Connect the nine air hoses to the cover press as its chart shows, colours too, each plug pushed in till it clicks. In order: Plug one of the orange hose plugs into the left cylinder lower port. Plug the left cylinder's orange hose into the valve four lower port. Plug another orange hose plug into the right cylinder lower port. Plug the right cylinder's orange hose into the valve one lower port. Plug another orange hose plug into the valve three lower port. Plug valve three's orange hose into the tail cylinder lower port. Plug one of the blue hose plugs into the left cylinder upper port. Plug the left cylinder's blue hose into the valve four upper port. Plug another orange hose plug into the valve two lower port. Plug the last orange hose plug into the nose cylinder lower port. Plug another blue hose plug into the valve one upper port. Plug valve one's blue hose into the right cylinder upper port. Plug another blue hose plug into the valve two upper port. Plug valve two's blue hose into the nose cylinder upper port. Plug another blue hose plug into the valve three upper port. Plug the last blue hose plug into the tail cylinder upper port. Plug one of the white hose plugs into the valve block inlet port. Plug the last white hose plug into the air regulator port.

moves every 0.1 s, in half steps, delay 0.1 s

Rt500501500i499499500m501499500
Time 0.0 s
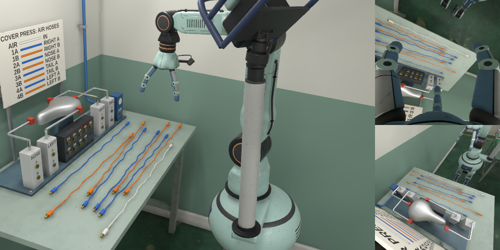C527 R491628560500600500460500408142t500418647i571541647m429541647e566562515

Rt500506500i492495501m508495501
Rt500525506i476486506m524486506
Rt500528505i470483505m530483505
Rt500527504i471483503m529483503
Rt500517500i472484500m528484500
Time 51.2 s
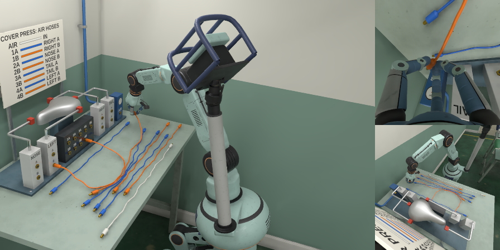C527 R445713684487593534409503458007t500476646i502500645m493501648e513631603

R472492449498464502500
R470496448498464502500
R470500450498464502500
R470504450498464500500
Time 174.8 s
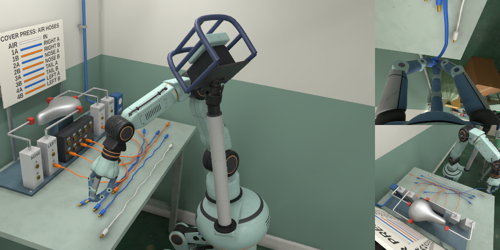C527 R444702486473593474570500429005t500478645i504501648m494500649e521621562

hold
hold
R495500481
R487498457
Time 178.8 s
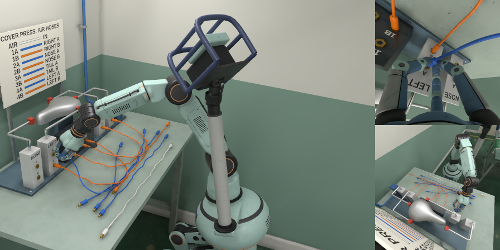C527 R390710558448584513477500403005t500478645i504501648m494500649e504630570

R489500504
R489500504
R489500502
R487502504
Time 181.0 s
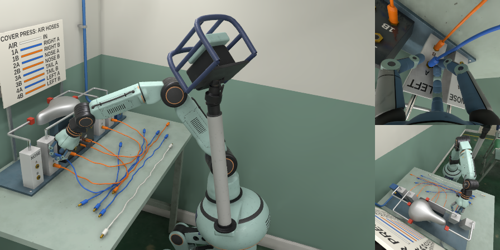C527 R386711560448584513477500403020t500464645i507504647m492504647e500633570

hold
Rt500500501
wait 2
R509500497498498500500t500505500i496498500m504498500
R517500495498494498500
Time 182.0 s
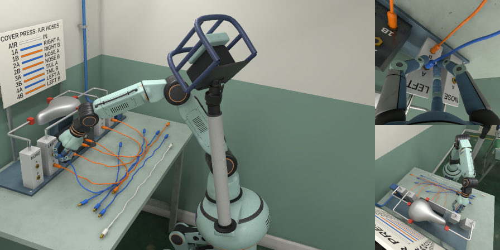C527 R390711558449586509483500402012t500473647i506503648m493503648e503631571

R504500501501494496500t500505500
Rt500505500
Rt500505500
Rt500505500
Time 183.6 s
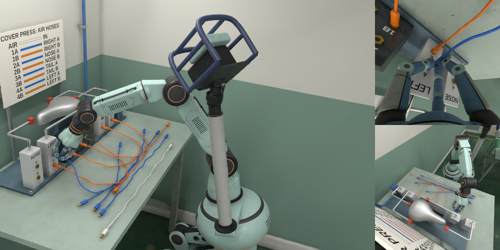C527 R389711560452587507486500401003t500485646i509502650m498504647e501632571

hold
hold
R492504501
R503502496
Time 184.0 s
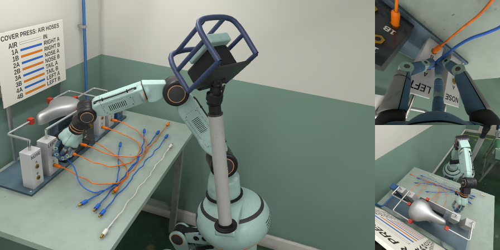C527 R389711560452587507486500401003t500485646i509502650m499504647e501632571

R503502496
hold
hold
Rt500479500i499503497m496501499
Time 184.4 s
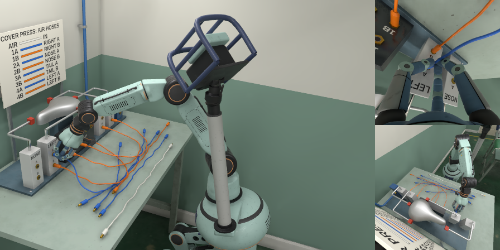C527 R390711559451587507487500401003t500484646i508501650m497503648e502631571

Rt500479498
R500502500t500482495
Rt500489499
Rt500498502i499500499
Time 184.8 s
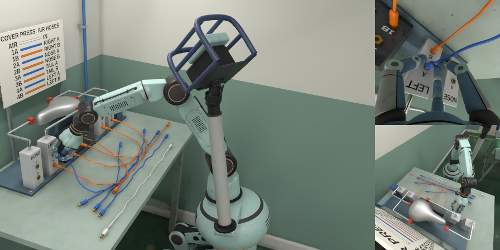C527 R390711559451587507487500401018t500466644i508504647m494504647e502631571

Rt500502504
hold
hold
hold
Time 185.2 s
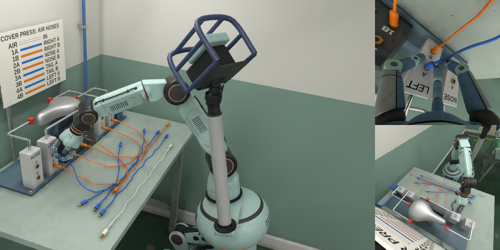C527 R390711559451587507487500401019t500465646i508504647m493504647e503631571

hold
R505490497
R511482496
R522474502500504500500
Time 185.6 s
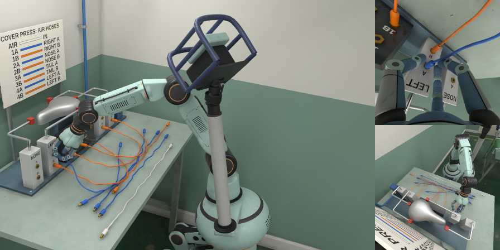C527 R391709559451587507487500401018t500466647i508504647m493504647e503631571

R535472512500512500500
R543474531500522498500
R547480548501532496500
R545486558501536496500
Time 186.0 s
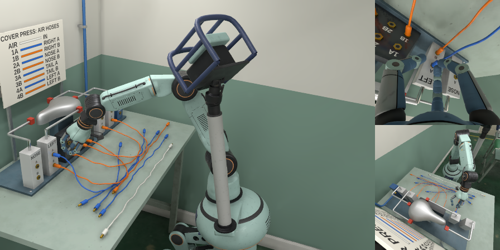C527 R398704564452587512475500403018t500466647i508504647m493504647e510626572

R545492562501538494500
R540498563499538494500
R538502565499538496500
R538502567501536496500
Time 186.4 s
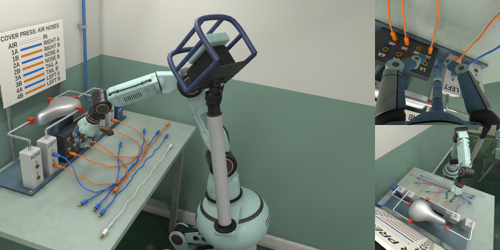C527 R408703578461589524449501414018t500466647i508504647m493504647e515623575

R538506567501536496500
R536508567499538496500
R534510566499538496500
R534514566499536496500
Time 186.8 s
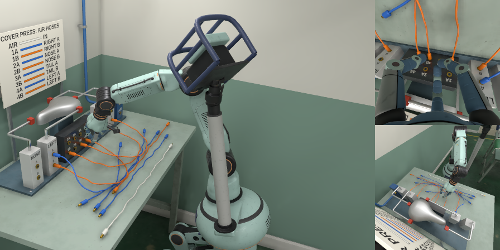C527 R416704593471590533427502432018t500466647i508504647m493504647e517622577

R534516564499536496500
R534518566499538496500
R532520566499538496500
R530524564498536498500
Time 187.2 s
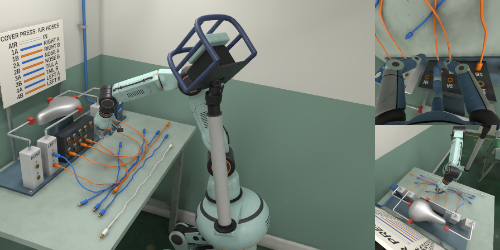C527 R424708608484591538411503455018t500466647i508504647m493504647e517623579

R532528564496536497500
R532532562496538497500
R529534559498536498500
R524534549498530498500
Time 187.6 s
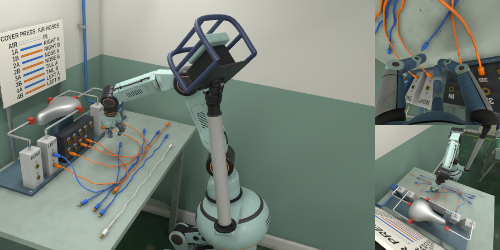C527 R431714622497592538402504481018t500466647i508504647m493504647e514625583

R520532536498522498500
R514526525500512498500
R508516513500504500500
R505508507
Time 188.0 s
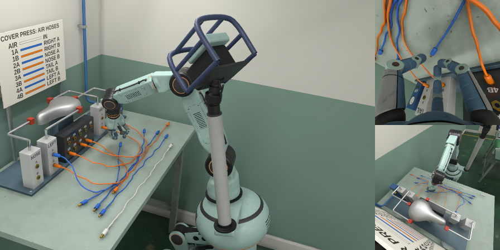C527 R435721629503593537400505495018t500466647i508504647m493504647e510627586

hold
hold
hold
hold
R496510510
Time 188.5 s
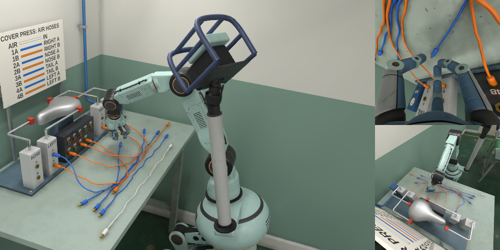C527 R435721630503593537400505495018t500466647i508504647m493504647e510627586

R494522521500498500500
R494542525
R494556521500498500500
R498552512
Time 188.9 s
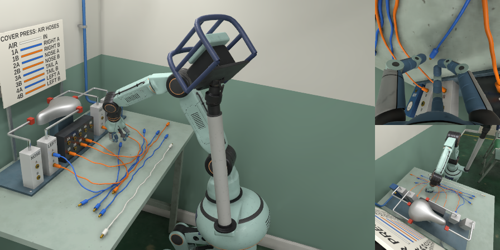C527 R434728634503593537400505494018t500466647i508504647m493504647e507629588

R499540504502498500500
R500526500
R500516500
hold
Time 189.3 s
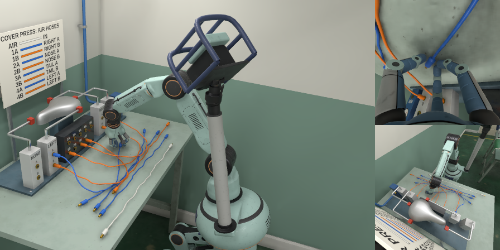C527 R434735635502592538400505493017t500466647i505503645m492504647e504632589

Ri504503503
Rt500501500i507504505
Rt500502499i509506506
Ri510507507
Rt500500499i512508507
Rt500499501i514509508
Ri517510508
Rt500503501i499499501m505498499
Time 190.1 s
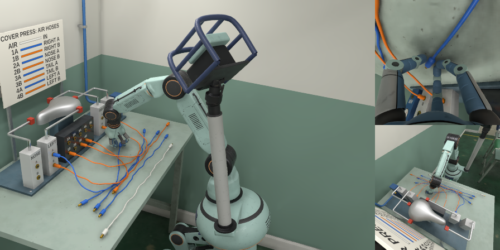C527 R434735635502592538400505493016t500467646i505503646m491504648e504632589

Rt500505500
Rt500506500
Rt500506500
Rt500506500
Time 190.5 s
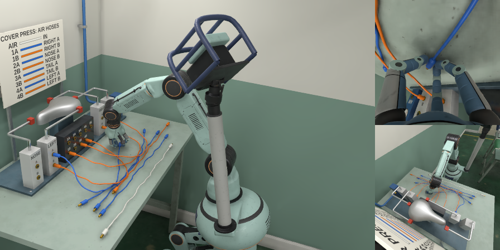C527 R434736635502592538400505493012t500471647i503501646m491503649e503632589

Rt500501500
Rt500511496i488494492m518491489
Rt500520490i477487481m529485477
Rt500528485i470483470m537481466
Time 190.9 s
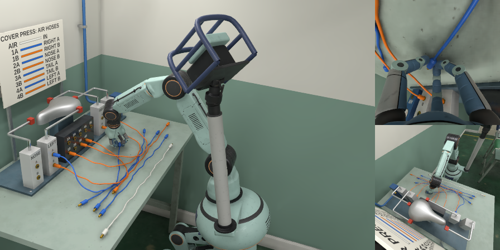C527 R434736635502592538400505493009t500474647i503500645m492502648e503632589

Rt500526486i470484471m536482467
Rm535483468
Ri471484472
hold
R502502500
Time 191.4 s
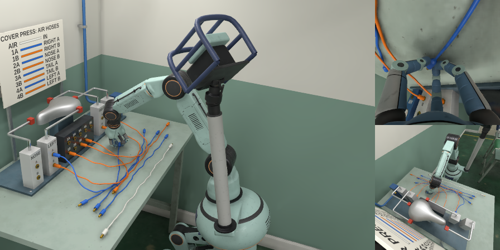C527 R434736635502592538400505493006t500476645i502500645m492501647e503632589

R502490500
R500476500498498500500
R498466498498490500500t500522489i473485476m533484472
R498462498500480500500t500517493i479488483m528487479
R498454498500474500500
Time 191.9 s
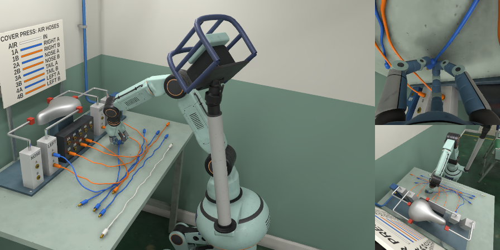C527 R434731635501593537401505490006t500476645i502500645m492501647e506631589

R497444495500468502500
R495444493500464502500
R493446491498464502500
R490444486498464502500
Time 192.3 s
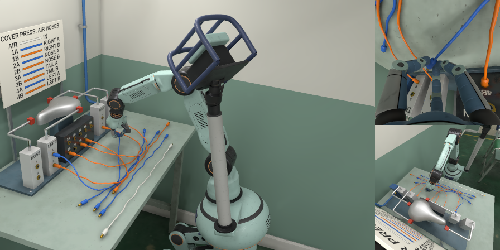C527 R433720634491593537406504467007t500475646i502500645m492501647e513626586

R488446484498466500500
R485450479498466500500
R480452476498464502500
R474460471498464502500
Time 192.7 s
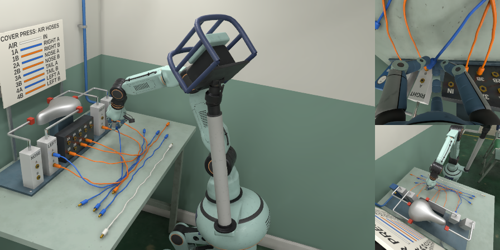C527 R430708630481593532418503443007t500475646i502500645m493501647e520622584

R471468469500466500500
R463478466500466500500
R459492465498464502500
R459508467496464501500
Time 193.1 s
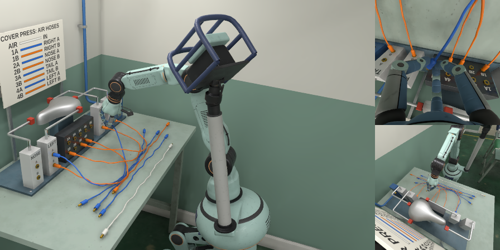C527 R423701623473593525436502423007t500475646i502500645m493501647e521621583

R462522473498466502500
R465532480498466500500
R470536487498470500500
R477538494498480502500
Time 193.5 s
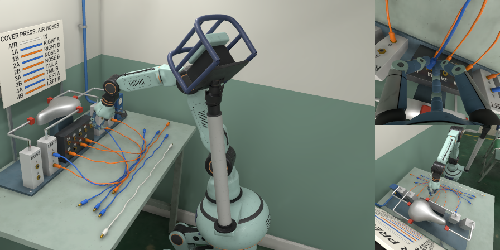C527 R415705617468593515459501409007t500475646i502500645m493501647e516624584

R482532497500488502500
R490524500
R494514501
hold
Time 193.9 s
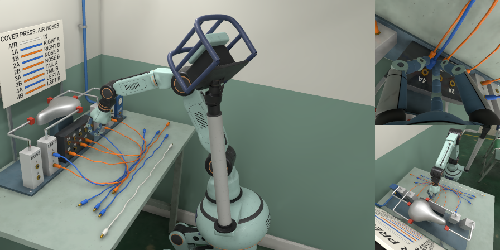C527 R410712616466593511469500405007t500475646i502500645m493501647e512626586

R498502500
hold
R500500500
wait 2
R496492501
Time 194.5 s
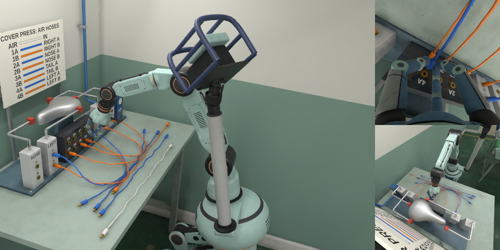C527 R410713616466593511469500405007t500475646i502500645m493501647e511627586

R491484503498500500500
R489490504
R489498504
R489500504
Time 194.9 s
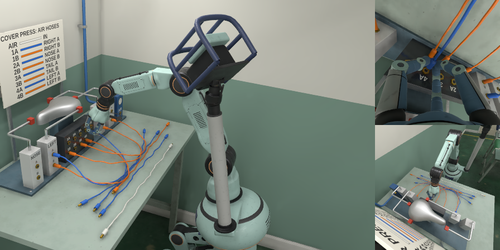C527 R409711616466593511469499405007t500475646i502500645m493501647e510627586

R489500502
R489500502
R489502504
R487502504
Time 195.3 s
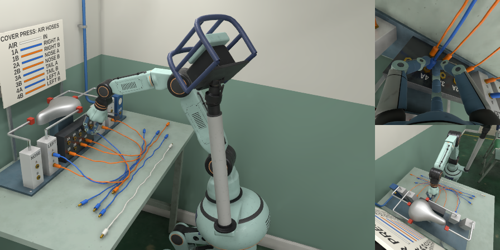C527 R406711617466593511469499405007t500475646i502500645m493501647e508629587

R485502506t500521490i475487479m530486476
R483502505t500523488i472486475m532485472
R481502505t500526487i469485472m534483469
hold
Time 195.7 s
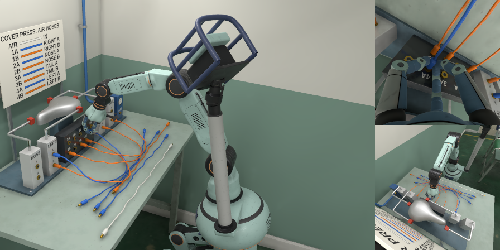C527 R404711617467594511468499405007t500475646i503500645m494501647e506630588

hold
R491502503
R494502501
hold
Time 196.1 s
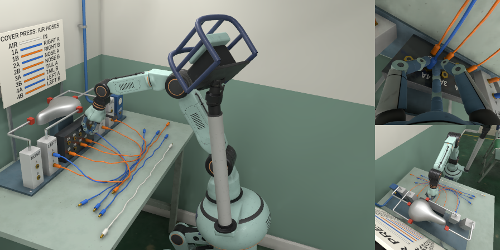C527 R404711618467594511468500405006t500476645i503500645m494500647e506630588

hold
R493502503t500488500i504504502m500503500
Rt500485500m499504500
Rt500486499
R498502502500500500500t500491500
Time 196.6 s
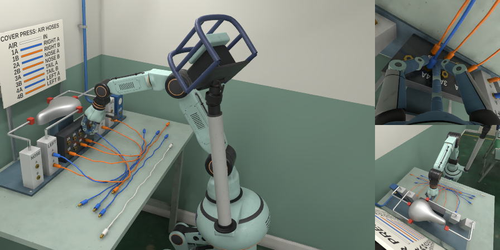C527 R404711618466593511469499405013t500469645i506501646m493502647e506630588

Rt500502500m498502499
R498500500t500506500m497502499
Rt500507501m496503500
Rm494503501
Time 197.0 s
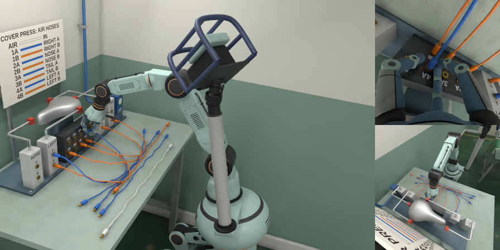C527 R404711618466593511469499405018t500464645i508503647m495503645e506630588

Rm492504503
Rm492503505
Rm494501504
Rm495499503
R498500500500500500500t500504500i496498499m504497499
R505500497502496502500m504497499
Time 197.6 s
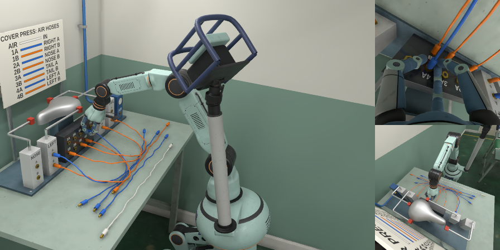C527 R404711618466593511469499405017t500468646i508504647m493505647e506630588

R515500496503490507500
R527500496504484513500t500504500
R529500497504482515500m503499499
R521500497502482514500t500504500
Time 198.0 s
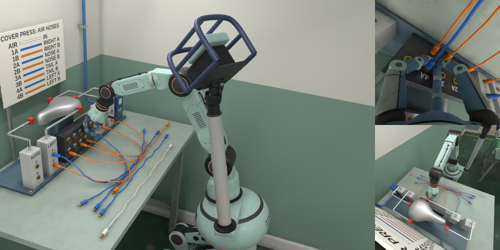C527 R407711617460591510476500403012t500473646i507502647m493503648e511627587

R510500500502482512500t500504501
R506502501501490508500t500504501
R502500500t500504500
R500500500500500500500t500506500
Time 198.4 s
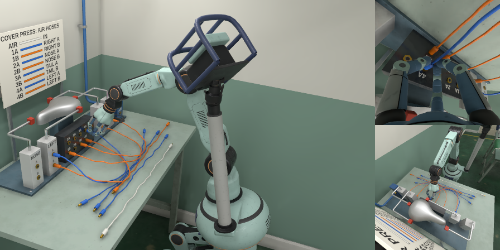C527 R410711617450587506487499401008t500477647i507502647m494503648e517624586

Rt500506500
R500500500t500503500i496499499m504499499
R500500502t500506497i490496494m510495494
R498500502t500507497i489495494m511494494
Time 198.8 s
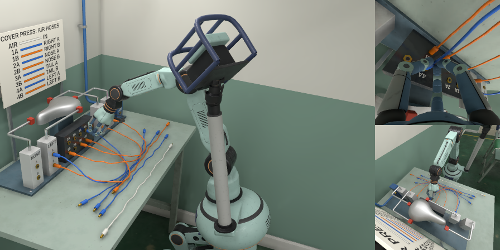C527 R410711617450587506487499401006t500482647i507503648m494503648e517624586

R493500503
R487500506
R483500507
R479500507m509495495
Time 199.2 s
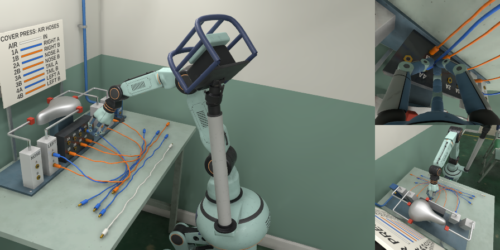C527 R409711617451587506487499401003t500483646i507502647m496503647e516624586

R476500508
R474498508
R472498508
hold
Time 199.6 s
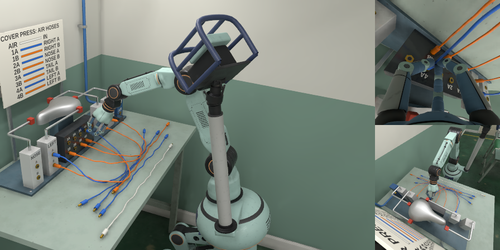C527 R408711618452587506486499401003t500485646i509502648m498504647e514625587

hold
hold
R494502499
R507502495
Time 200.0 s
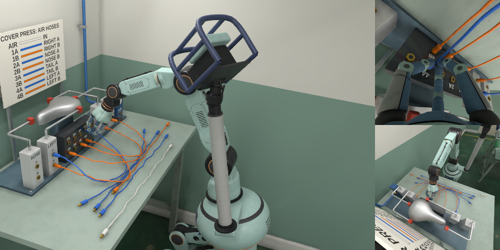C527 R407711618451587506486499401004t500485646i509502648m498505647e514625587

R507502495
hold
hold
Rt500479500i500503499m497501500
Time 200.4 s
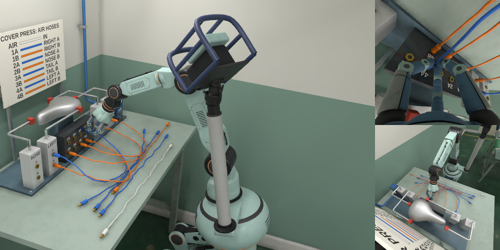C527 R408711618450587506487500401003t500484646i507501648m496503647e515624586

Rt500479498
Rt500482496
Rt500490499m500500499
Rt500499501m500500499
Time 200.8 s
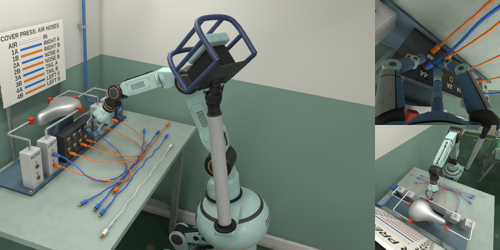C527 R408711618450587506487499401019t500464644i508504647m493504647e516624586

Rt500502503
Rt500504502
hold
hold
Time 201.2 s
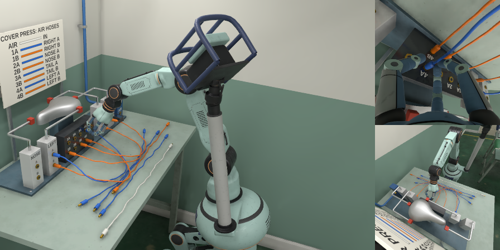C527 R408711618450587506487499401019t500465646i508504647m493504647e516624586

hold
R505492497
R511482496
R526476502500502500500
R540474513500506500500
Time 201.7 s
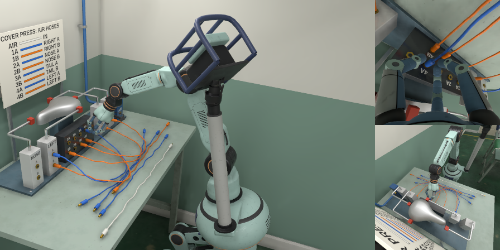C527 R410708617450587506487499401018t500466647i508504647m493504647e517623586

R552474531500518498500
R558480544501530496500
R558488552501534496500
R558492556501536496500
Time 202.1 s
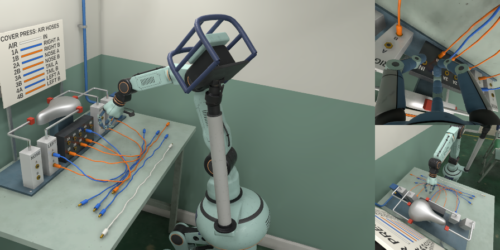C527 R422703625453587514471500404018t500466647i508504647m493504647e525620583

R557496558501536496500
R555498560501536496500
R555500560501536496500
R555502562501536496500
